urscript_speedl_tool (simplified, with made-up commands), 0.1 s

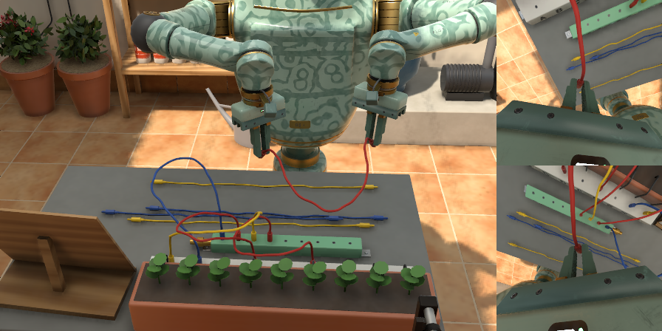R 5 735 1117, 5 100 -8, -86 0 -51, 11. L 265 743 1162, -7 99 -9, -78 0 62, 11. Base. Camera 993, -2 57 82, 100 3 0

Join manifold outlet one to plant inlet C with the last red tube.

right: speedl(in_tool([0.211, -0.062, 0.095, 0.02, 0.57, -0.04]), a=5)
right: rq_move(255)
left: speedl(in_tool([0.101, -0.023, 0.075, 0.06, 0.56, -0.39]), a=5)
left: rq_move(255)
set_base([0.000, 0.000, 0.00])
